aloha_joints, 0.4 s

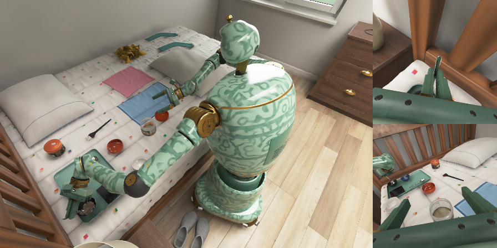R joints 105 6 -107 106 9 -38 -80, 503 213 211, 35 88 -32, 93 -38 0, 110. L joints -2 71 13 75 60 -114 -33, 292 801 101, -46 69 -57, 83 55 0, 7. Torso joints 124. Base. Camera -158 587 923, 48 -44 -76, -65 -76 2
[-0.041, 1.237, 0.234, 1.301, 1.043, -1.984, -0.573, 0.06, 1.832, 0.104, -1.872, 1.842, 0.160, -0.657, -1.397, 1.00, 0.124, 0.000, 0.000, 0.000]

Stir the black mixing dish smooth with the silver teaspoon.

[-0.382, 1.165, 0.627, 1.422, 0.971, -1.513, -1.179, 0.00, 1.831, 0.105, -1.872, 1.842, 0.159, -0.656, -1.398, 1.00, 0.124, 0.000, 0.000, 0.000]
